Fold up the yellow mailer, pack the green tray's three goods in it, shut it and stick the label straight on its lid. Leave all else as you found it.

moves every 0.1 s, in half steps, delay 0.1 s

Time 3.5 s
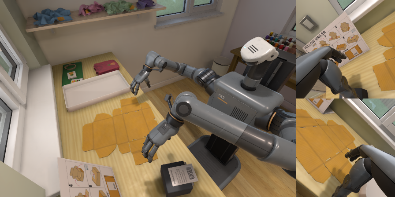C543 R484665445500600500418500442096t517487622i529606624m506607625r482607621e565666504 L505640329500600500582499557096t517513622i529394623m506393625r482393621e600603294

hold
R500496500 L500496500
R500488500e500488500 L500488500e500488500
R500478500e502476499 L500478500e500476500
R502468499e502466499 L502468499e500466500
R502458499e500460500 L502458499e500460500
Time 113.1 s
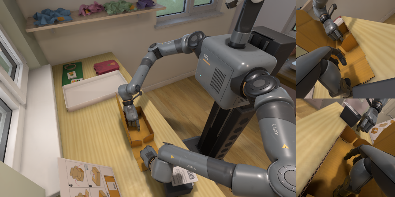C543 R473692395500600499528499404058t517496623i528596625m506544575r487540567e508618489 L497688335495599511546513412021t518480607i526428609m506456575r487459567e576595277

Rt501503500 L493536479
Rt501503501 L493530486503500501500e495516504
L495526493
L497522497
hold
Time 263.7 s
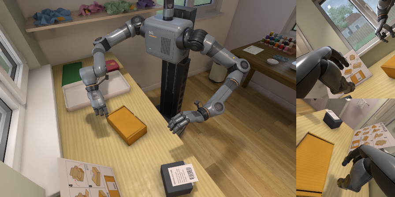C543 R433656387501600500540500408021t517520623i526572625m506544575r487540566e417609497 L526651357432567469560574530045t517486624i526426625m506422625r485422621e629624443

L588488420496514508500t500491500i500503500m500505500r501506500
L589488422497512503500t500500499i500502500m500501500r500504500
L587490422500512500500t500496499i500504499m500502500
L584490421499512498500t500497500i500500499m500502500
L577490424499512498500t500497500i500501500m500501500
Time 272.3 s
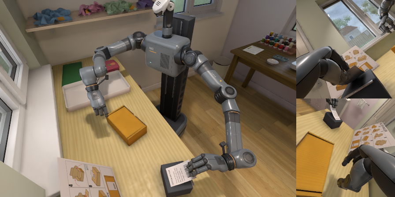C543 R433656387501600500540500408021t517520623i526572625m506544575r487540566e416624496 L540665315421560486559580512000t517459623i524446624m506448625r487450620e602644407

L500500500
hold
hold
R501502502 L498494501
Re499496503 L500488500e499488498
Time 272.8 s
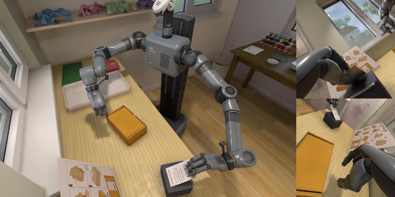C543 R433656387501600500540500408021t517520623i526572625m506544575r487540566e416624496 L539664315421560486559580512000t517459623i524446624m506448625r487450620e603643407

Re499488504 L500478500e497478499
Re501482504 L501470502e497470499
Re501482504 L501468502e500466500
Re501480504 L501464502e500464500
Re501480504 L500462500e499462498
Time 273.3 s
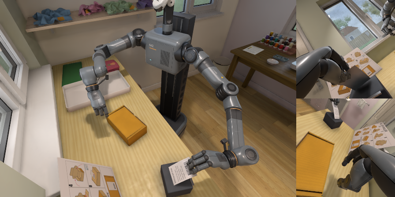C543 R433656387501600500540500408021t517520623i526572625m506544575r487540566e416621496 L539657315421560486559580512000t517459623i524446624m506448625r487450620e603637407

Re501480504 L500464500e499462498
R498500501e501482504 L500468500e499468498
Re501484502 L500472500e500472500
Re501488502 L500478500e500478500
R502498499 L500486500
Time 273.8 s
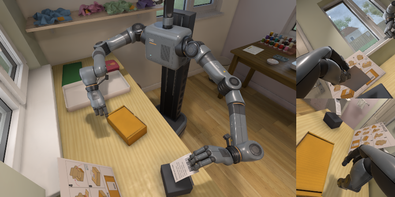C543 R433656387501600500540500408021t517520623i526572625m506544575r487540566e416616497 L539648315421560486559580512000t517459623i524446624m506448625r487450620e602628407

R502498499
hold
hold
hold
R498500501 L473498525502492495500e536506530
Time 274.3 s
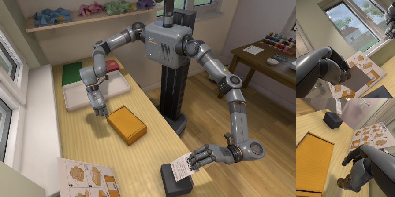C543 R433656387501600500540500408021t517520623i526572625m506544575r487540566e416615497 L539647315421560486559580512000t517459623i524446624m506448625r487450620e603627407

R497502499500498500500 L447494547505482490500e566506555
R498502501 L433490562505474485500
R498500501498496501500 L424488567505472485500
R497502499 L419490571505472485500
R497504497500496500500 L419490569507470485500
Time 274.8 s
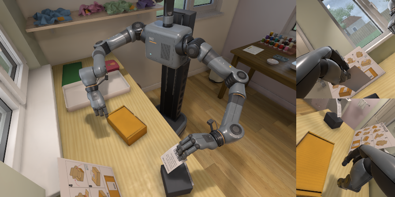C543 R433657387500600500541500409021t517520623i526572625m506544575r487540566e417615496 L526646326431568476563573526000t517459623i524446624m506448625r487450620e616626418

R497506497500496500500 L419492569507470485500
R497504497 L420492569505472485500
R497504499500498500500 L423494570505472485500
R497502499500496500500 L426496571506472487500
R497502497500496500500 L432500571502478493500
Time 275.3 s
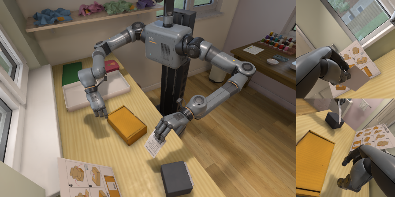C543 R432658386500600500544500410021t517520623i526572625m506544575r487540566e417616496 L505645345450579465563561547000t517459623i524446624m506448625r487450620e620613418

R497504497500496500500 L438504569493488505500
R499504498500496500500 L440506570486496515500
R499502498 L443508571483500519500
R499502498500498500500 L443508571483502519500
R497504499500496500500 L441510572483502519500e456602526
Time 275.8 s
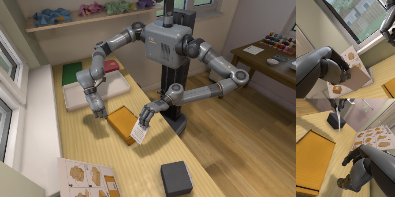C543 R432659386500600500547500412021t517520623i526572625m506544575r487540566e418616495 L488646364450574455554568550000t517459623i524446624m506448625r487450620e613627415

R496504499500496500500 L441512572483500519500e453594529
R495504498 L443514573485500518500e449588535
R497502497500498500500 L443514573485500518500e448580540
R500500500 L445514573485500516500e446568538
L443514573483502517500e446556534
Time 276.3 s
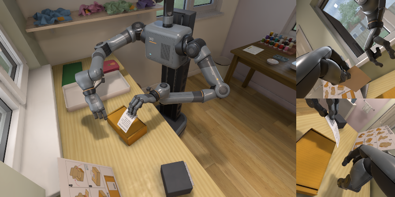C543 R431660385501600500549500413021t517520623i526572625m506544575r487540566e419616493 L472648383439556445541583538000t517459623i524446624m506448625r487450620e600652424

L443514573483502519500e446544528
L455510558488502515500
L478504527
hold
R502500499
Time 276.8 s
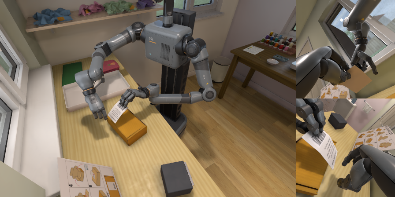C543 R431660385501600500549500413021t517520623i526572625m506544575r487540566e419616493 L459650398432541439530591528000t517459623i524446624m506448625r487450620e588662430

hold
hold
hold
R499500498
hold
hold
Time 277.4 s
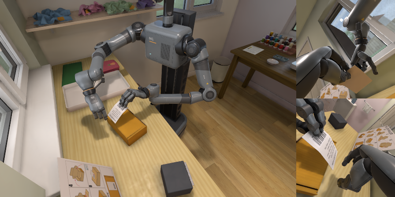C543 R431660385501600500549500413021t517520623i526572625m506544575r487540566e419616493 L459650398432542440531591528000t517459623i524446624m506448625r487450620e588662430

L501500502
hold
R503502501 L501502502498500501500t501487495m500507497
R516510503 L503520503497500497500
R531518504 L509538507494502494500
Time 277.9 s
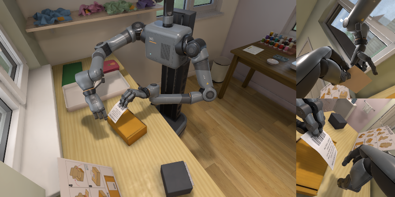C543 R431660385501600500549499413021t517520623i526572625m506544575r487540566e419616493 L460650398432541439531591527000t517459623i524446624m506448625r487450620e589662430

R539520503 L510548509491502493500
R541520502 L510546509493502492500
R540522505 L507538508496502495500
R540524505 L504530505499502496500
R540522505 L506528506502500495500
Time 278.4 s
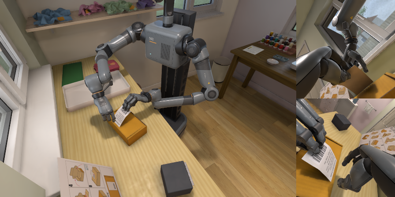C543 R442666386500600500549500413021t517520623i526572625m506544575r487540566e419620494 L462662400433541438536591522000t517459623i524446624m506448625r487450620e592661430

R536522504 L512532511506500492500
R522526503500498500500 L512532511512500487500
R509528501 L509530507517500481500
R500530500 L504518505512500487500
R498530501
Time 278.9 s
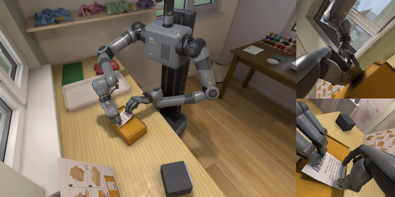C543 R448673387501600500550500413021t517520623i526572625m506544575r487540566e421623494 L465670402439554443546584530000t517459623i524446624m506448625r487450620e594662434

R500518500
hold
R498514501
Rt500501501
Ri500502501 L499500498501500497500t501490496i500505498m500505497
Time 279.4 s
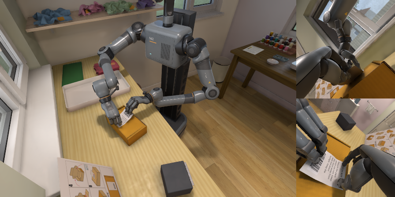C543 R448674386501600500550499413021t517520623i526571625m506544575r487540566e421624494 L465670403439555443546583530000t517459623i524446624m506448625r487450620e594662434

L494494496511498488500t500497499i500502500m500502499e492506503
L491488493520496478500t500501500i500499500m500499500r500499500
L488488491524496472500t500501500i500498500r500498500
Ri500502500 L488494491523496470500t500502500i500498500m500498500r500497500e468498471
L491498493523496470500t500502500i500497500m500497500r500497500e465492461
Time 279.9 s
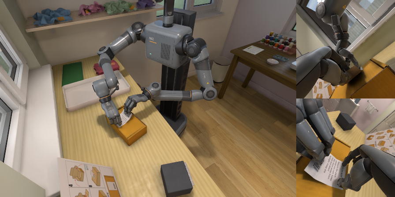C543 R448674386500600500550500413021t517520624i526571625m506544575r487540566e421624494 L463669402450572451558569542000t517461623i524445624m506447625r487449620e591663434

Ri500503500 L493498492523496470500t500506500i501494500m500493500r499492500e463490460
L494500494526496472500t500509500i501493501m500492500r499491501e458490464
L494502496524498472500t500509500i500496501r499492501
Rt499501499 L497500497515498482500t500507500
L500500500
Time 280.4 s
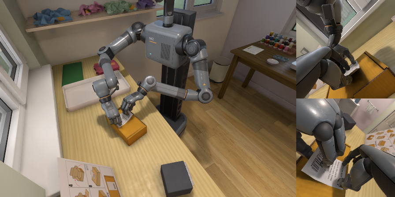C543 R448674386500600500550500413021t517521624i526573625m506544575r487540566e421624494 L462669402472590467572542555015t517470623i525438625m506438625r486439620e581661424

hold
L503500503i500499500
Rt500503500i500498500m500500499 L503500503
Rt500507499i499494499m500500497r500500498 L503500503
Rt501511498i499490498r500500497 L503500501t500499501
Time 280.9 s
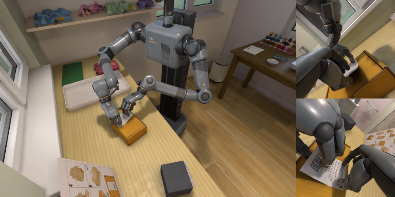C543 R448674386501600499550499413022t517520623i526572625m506544575r487540566e421624494 L463670402474591468572541556018t517472623i525437625m506438625r486438621e580661424

Rm500500497 L502502499t500497500
Rt501508499i500496499m500500497r500500497 L502502499
Rt500495502i501508502m500500503r500500503 L502502499
Rt499493502
Rt499493502
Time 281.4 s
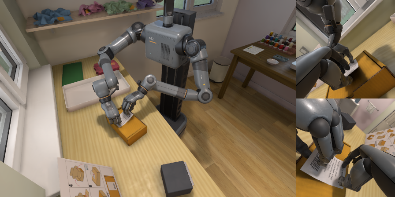C543 R448675387500600500550500413014t517525623i525567624m506543573r487540565e421624494 L464670403473591468572541556016t517470623i525437625m506438625r486438621e581661424

Rt499493501i500505501
Ri501505501
Rt500493501
Ri501505501
Rt500492501
L497502499
Ri500504500
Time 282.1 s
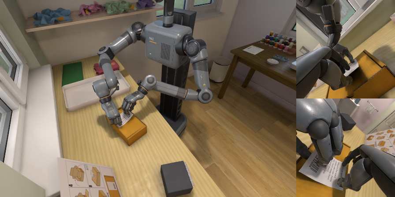C543 R448674386500600499550499414020t517521624i526572625m506544575r487540567e422624494 L464670403473591468572541556016t517470623i525437625m506438625r486438621e581661424

Ri500504500 L497500499
Rt499493500
hold
Lt500502500i500498500m500497500r500497500
Ri500501500 L503502503t500508500i501492500m500492500r499491500
L506500506t500513500i501487500m500487500r499490500
